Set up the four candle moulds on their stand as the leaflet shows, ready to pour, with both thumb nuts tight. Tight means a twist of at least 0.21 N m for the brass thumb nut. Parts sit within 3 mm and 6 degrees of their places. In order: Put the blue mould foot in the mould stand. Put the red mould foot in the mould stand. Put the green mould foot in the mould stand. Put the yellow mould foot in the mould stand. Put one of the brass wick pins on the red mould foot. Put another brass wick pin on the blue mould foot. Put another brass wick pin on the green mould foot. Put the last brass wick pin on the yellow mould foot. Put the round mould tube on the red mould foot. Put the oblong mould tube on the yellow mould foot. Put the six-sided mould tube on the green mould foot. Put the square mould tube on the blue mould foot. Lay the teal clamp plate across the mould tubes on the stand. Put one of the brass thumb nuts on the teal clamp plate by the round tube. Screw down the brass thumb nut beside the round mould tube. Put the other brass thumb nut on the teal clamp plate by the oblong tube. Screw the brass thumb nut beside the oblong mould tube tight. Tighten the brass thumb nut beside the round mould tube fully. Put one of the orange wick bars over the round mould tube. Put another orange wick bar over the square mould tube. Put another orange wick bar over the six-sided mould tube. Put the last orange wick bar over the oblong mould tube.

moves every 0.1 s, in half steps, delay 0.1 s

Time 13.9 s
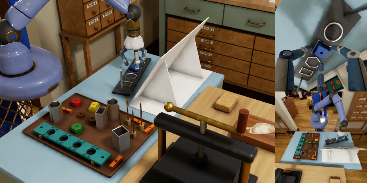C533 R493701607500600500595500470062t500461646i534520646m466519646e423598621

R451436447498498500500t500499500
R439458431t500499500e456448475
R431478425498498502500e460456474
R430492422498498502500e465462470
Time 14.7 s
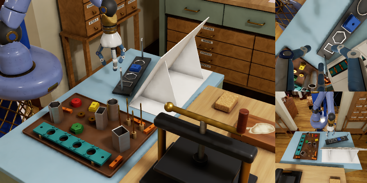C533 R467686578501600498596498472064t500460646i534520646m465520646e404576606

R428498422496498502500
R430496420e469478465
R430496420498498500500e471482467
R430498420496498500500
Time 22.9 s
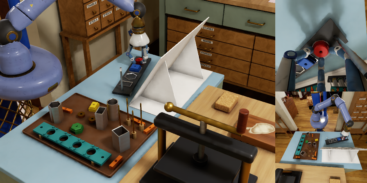C533 R500706620503600496600497495034t500469647i526516646m489507640e426607626

hold
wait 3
Rt500507498i493492497
Rt500501500i499499500
Rt500499500i501500500
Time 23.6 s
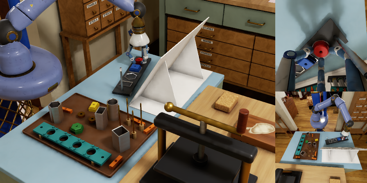C533 R500706620503600495600497495036t500468646i526517646m487508641e426607626

Rt500499500i502500500m498501500
Rt500499499i502501500m497502500
Rt500498499i503501500m497502500
Rt500493500i508503501m488507503
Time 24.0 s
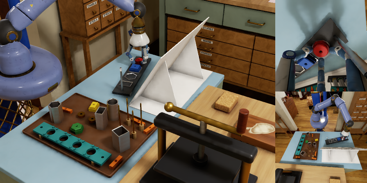C533 R500706620503600495600497495040t500466646i527518646m485509641e426607626

Ri508503500m485508504
Rt500497500i504501500m486508504
Rt500501500i501500500m491505503
R498490500
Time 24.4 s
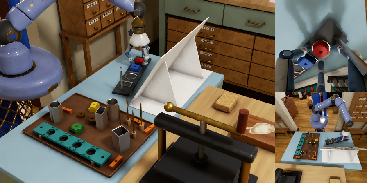C533 R500706620503600495600497495060t500460646i534520646m471517645e426607626

R498472498m497501501
R500446498m498501500
R500416498
R495398489500498500500t500503500i497498500m502499500
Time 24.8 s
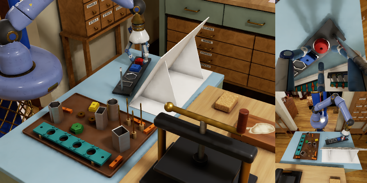C533 R500698620503600495600497495061t500461646i534520646m467519647e423601625

R487396474i496497499m505497499
R475410453502498502500t500501500i500499500m501499500
R463432430t500502500i497498500m503498500e467450468
R455458411500498502500t500508498i491495498m509495498e467454466
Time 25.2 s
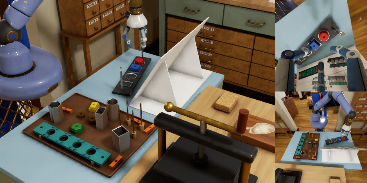C533 R496678613503600496600497497056t500464646i532518646m469517646e415590619

R450484402500496502500t500501500i499500500m501499500e472458463
R446500398i502501501m498502501e476464459
R446506398502498504500t500496501m495503501e480470458
R448508400500496504500e484474458
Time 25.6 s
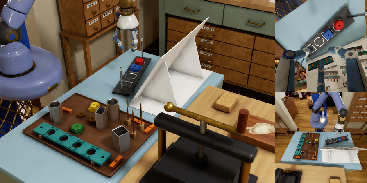C533 R486675592503600497600497499051t500466646i529517646m471517646e410581610

R448508400500496502500e484476458
R448508402e486480460
R446506400500498502500e488484459
R448506400500496502500e492488459
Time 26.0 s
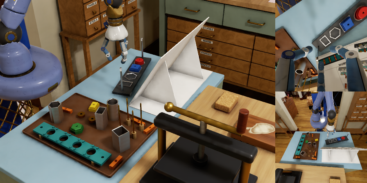C533 R475676571502600498600498501054t500465646i530517647m469518646e406577601

R448508400502496502500e496492459
R448508400
R448508400500496502500
R448506400
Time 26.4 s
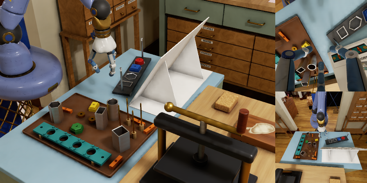C533 R464678550501600499600499504054t500465646i530517647m469518646e406575591

R448508402500496502500
R448508402
R450506400500498500500e514510457
R448506400500498500500
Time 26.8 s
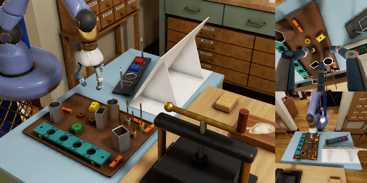C533 R452680529501600500600499506054t500465646i530517647m469518646e407576581

R448508402500496502500
R453522409500496502500
R462550424
R473570447
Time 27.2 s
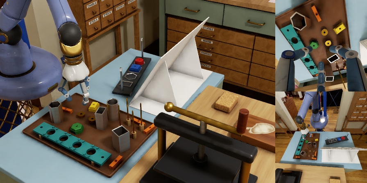C533 R442684508500600501600500509054t500465646i530517647m469518646e412581569

R486578476e534534465
R496570496e530530479
R500552502e521522488
R500532502
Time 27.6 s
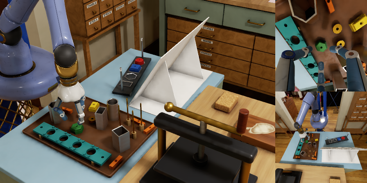C533 R439699503499600501600501509054t500465646i530517647m469518646e418587564

hold
hold
hold
hold
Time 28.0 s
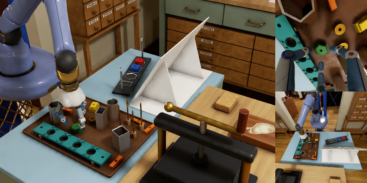C533 R439702504500600500600500509054t500465646i530517647m469518646e418588563

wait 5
R500500502
hold
hold
hold
R498516502500498500500
R496532504
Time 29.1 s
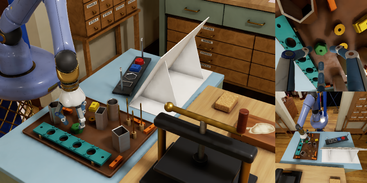C533 R439702504500600500600500509054t500465646i530517647m469518646e418588563

R498536504
R500526500500500498500
R500516500
hold
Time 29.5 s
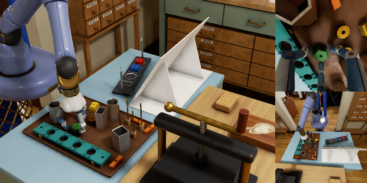C533 R439709504500600500600500510054t500465646i530517647m469518646e420590560

hold
Rt500502500i497499500m502499500
Rt500508500i493496500m507496500
Rt500501500i498499500m501499500
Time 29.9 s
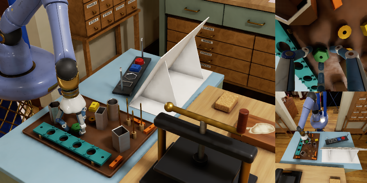C533 R439709504500600500600499510052t500466646i529517647m470517646e420590560

Rt500506499i492496498m508496498
Rt500503500i497498500m503498500
Rt500504500i496498500m503498500
Rt500503499i496498499m504498499
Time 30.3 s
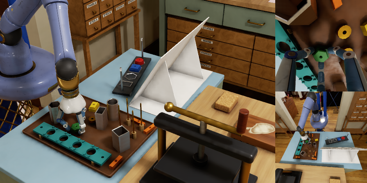C533 R439709504501600500600499510042t500471647i525514647m474515647e420590560

Rt500508497i489493495m511494496
Rt500513495i482490492m517490492
Ri483490492
hold
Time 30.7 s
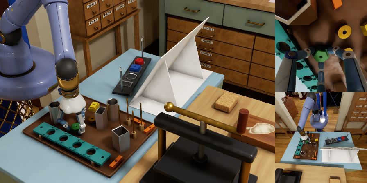C533 R439709504501600500600499510039t500472646i523513646m476514646e420590560

hold
R500496500
R500480500i483492492
R502458504
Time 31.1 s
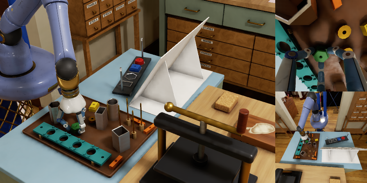C533 R439707504501600500600499510039t500471646i523513646m476514646e419589561

R507432513500496500500
R513414526500492500500e471460547
R525416547500488500500
R537428568502482502500
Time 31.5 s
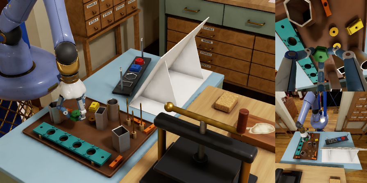C533 R441693508501600500599499514039t500471646i523513646m476514646e415584567

R546450583502478502500
R551468592502476502500
R553476594502474500500
R553478594502474500500
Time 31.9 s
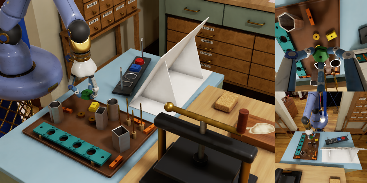C533 R452683529500600500595500532039t500471646i523513646m476514646e407576580

R553478594500474500500e490492541
R554480596500474500500e494496542
R554480596502474500500e496498536
R553480594502474500500e497500530
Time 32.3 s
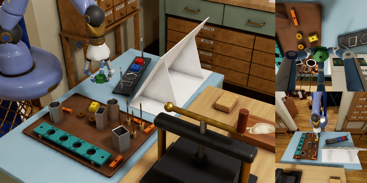C533 R464678549500600500587500549039t500471646i523513646m476514646e406575589

R553478594502474500500e501502528
R552478596502474500500e505504529
R553480594502474500500e509508529
R553482594502474498500e511512527
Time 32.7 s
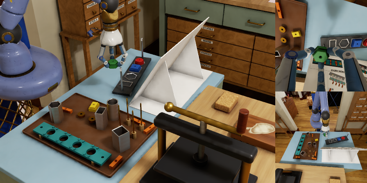C533 R475674569499600501576500565039t500471646i523513646m476514646e407576595

R553486594500474498500e517516528
R551498592500474500500e525520529
R544532579502478500500e533528528
R534566560502482498500e540534526
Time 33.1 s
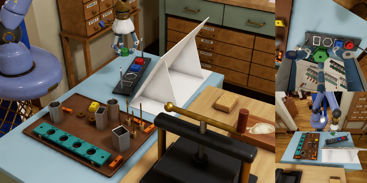C533 R485673587499600500564500577039t500472646i523513646m476514646e410579600

R521590534i484492493
R507600515
R500596500500500498500
R498582498
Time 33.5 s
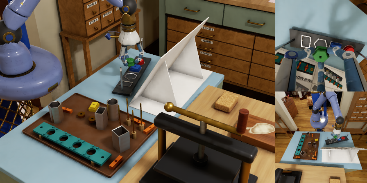C533 R488692594499600501559500581039t500471646i523513646m476514646e419587604

R498560498
R498538498
R498516498
hold
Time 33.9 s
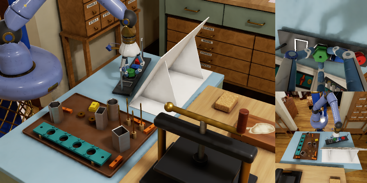C533 R488704593500600501559500581039t500472646i523513646m476514646e424592605

hold
R500500500
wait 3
R500500500500502500500
R500502500498504502500
R502504500498506502500
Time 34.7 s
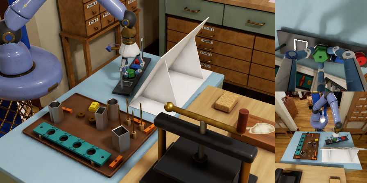C533 R488704593500600501560499580039t500472646i523513646m476514646e424592605

R502506502498508502500
R502508502498506500500
R500508500
R500508500
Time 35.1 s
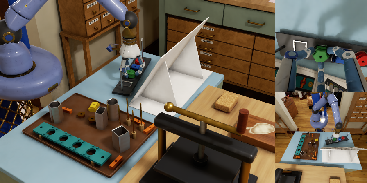C533 R488706593499600499563501577039t500472646i523513646m476514646e425594606

R500510500
R500508500
R500498500
hold
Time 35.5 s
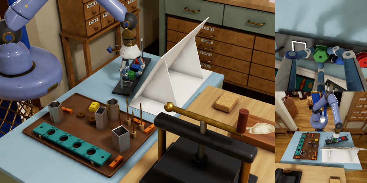C533 R489707593499600499563501577039t500471646i523513645m476513645e426594606

R500500500
hold
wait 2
Rt500508497i490496497m509494497
Rt500501500i498499500m502499500
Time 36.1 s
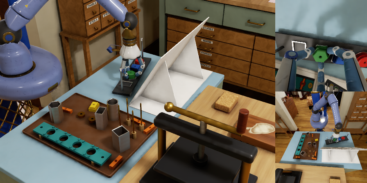C533 R489706593499600499563501577039t500471646i523513646m476514645e426594606

Rt500499500i501500500m499500500
Rt500499500i501501500m499501500
Rt500498500i501501500m498501500
Rt500498500i502501500m498501500
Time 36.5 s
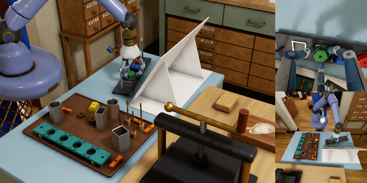C533 R489707593499600499563501577044t500469646i525514646m474515646e426594606

Rt500497500i502501500m498501500
Ri503502500m498501500
Ri503502500m498501500
Rt500499500i503502500m498501500
R500492500
R500474500i501501500
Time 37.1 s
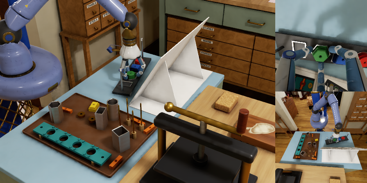C533 R489706593499600499563501577051t500466647i529516646m471516646e425594606

R498450498
R496420496m499501500
R491402485
R479400468500496502500t500504499i495498499m504498499
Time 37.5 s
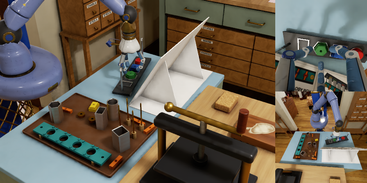C533 R488693593499600499563501577053t500465647i530517646m470517646e419586604

R465414448500492502500t500501500i499500500m500500501
R453436431500488502500t500502500i498499500m502499500e451458469
R444458418502486502500t500507499i492495498m508496498e455464465
R439478409502486502500t500501500i500499500m501500500e460470462
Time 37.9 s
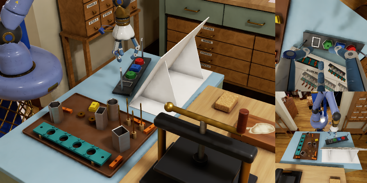C533 R482678583500600499559501581049t500467646i528516646m471517646e411579599

R435490407500486500500i502501501e464474462
R435494407500484500500
R437496407500484502500
R437496407500484502500
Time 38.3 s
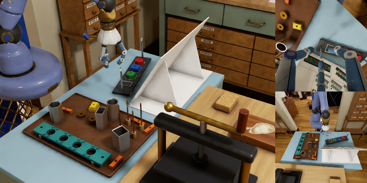C533 R467675561500600500548500587047t500469646i528516647m472516646e401572588

R439502409500486500500
R439516413500486500500
R447540424498488502500
R467572450498492502500
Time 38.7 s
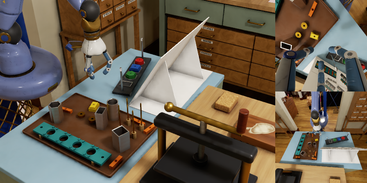C533 R455676544500600501540499592048t500469646i528516647m472516646e398571583

R484592476e554528485
R493592491e555532490
R498574498e545528489
R500552502e529520489
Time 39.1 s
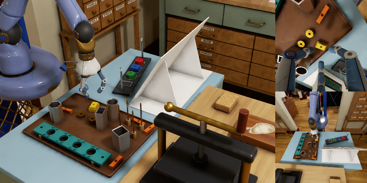C533 R450695537499600500537500593048t500469646i528516647m472516646e409577578

R500532500e517512494
R500514500e508506499
hold
hold
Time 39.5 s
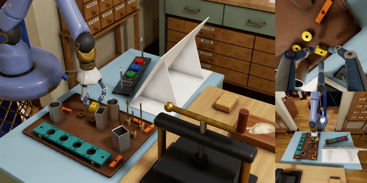C533 R450701537499600500537500593048t500469646i528516647m472516646e412579577

hold
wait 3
R502510500500498498500
R502520500
R502528500
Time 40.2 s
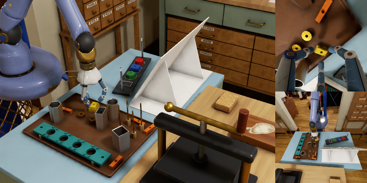C533 R451703537500600500536500593048t500469646i528516647m472516646e413580576

R502530500
R502526500
R500518498
R498508498
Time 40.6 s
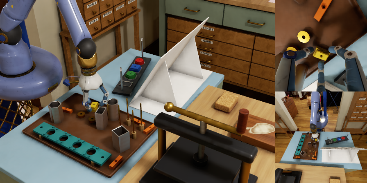C533 R451708537500600500536500593048t500469646i528516647m472516646e416583574

hold
hold
Rt500502500i497499500m502499500
Rt500508500i492496500m506496500
Ri493496500m507496500
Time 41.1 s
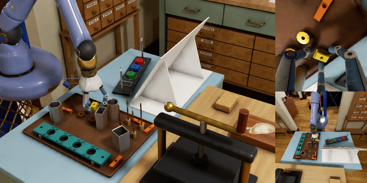C533 R451709537500600500536500593045t500470646i527516647m473516646e416583574

Rt500503499i495497498m505497499
Rt500501500i498499500m501499500
Rt500503500i496498499m503498499
Rt500509498i489494496m510494496
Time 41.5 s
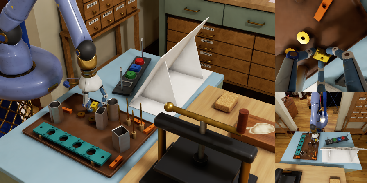C533 R451709537500600500536500593035t500475646i522512646m477513646e416583574

Rt500513494i483490491m517490492
Rt500513494i483490491m518490491
Rt500511495i484492492
R500496500
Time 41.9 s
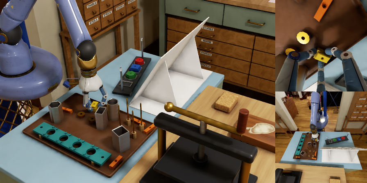C533 R451709537500600500536500593029t500478645i519510645m478512646e416583574

R500482502
R502460502
R504432504500504500500
R505410507500508500500
